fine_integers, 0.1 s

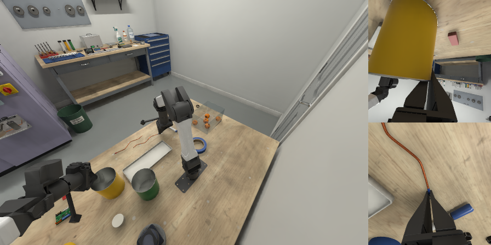R 410 -365 12, 0 0 -100, 92 -40 0, 5. L 333 41 106, 51 -57 -65, 75 66 1, 4. Camera -104 -61 650, 49 -53 -69, -73 -68 0
41050,-36497,1192,-26254,-17169,21,477,33348,4135,10620,9641,21002,-4298,381

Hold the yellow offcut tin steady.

41022,-36489,1195,-26247,-17166,38,0,33348,4136,10608,9646,20996,-4301,0
